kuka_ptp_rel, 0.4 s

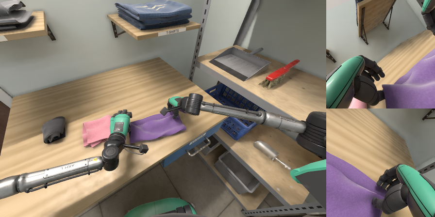R joints 55 55 -73 112 25 -58 62, 515 -160 830, 10 1 -99, 99 12 11, 29, tips 15 25 125, 21 69 125, 4 69 125, -12 69 122, -28 71 109. L joints 54 44 -94 113 -35 -65 102, 501 57 837, 63 -10 -77, -76 13 -64, 27, tips 15 -26 124, 21 -68 125, 4 -68 126, -13 -69 122, -28 -71 109. Torso joints 266. Base. Head -12 42. Camera 125 -18 1318, 65 -16 -74, -21 -98 2

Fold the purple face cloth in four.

R: PTP_REL {A1 0.93, A2 0.30, A3 0.65, A4 0.69, A5 1.55, A6 -0.97, A7 -0.85}
R: GRIP(38.9)
R: SET_thumb({thumb_x -0.1, thumb_y -5.3, thumb_z 0.8})
R: SET_index({index_x 0.0, index_y 5.6, index_z 0.0})
R: SET_middle({middle_x 0.0, middle_y 4.6, middle_z 0.0})
R: SET_ring({ring_x -0.1, ring_y 4.8, ring_z 0.1})
R: SET_little({little_x 0.1, little_y 5.0, little_z 0.1})
L: PTP_REL {A1 1.40, A2 2.31, A3 1.14, A4 1.14, A5 4.94, A6 2.54, A7 -1.76}
L: GRIP(37.8)
L: SET_thumb({thumb_x -0.1, thumb_y 5.8, thumb_z 0.0})
L: SET_index({index_x 0.0, index_y -5.1, index_z 0.3})
L: SET_middle({middle_x 0.0, middle_y -4.6, middle_z 0.3})
L: SET_ring({ring_x 0.0, ring_y -5.3, ring_z 0.0})
L: SET_little({little_x 0.7, little_y -4.5, little_z 0.0})
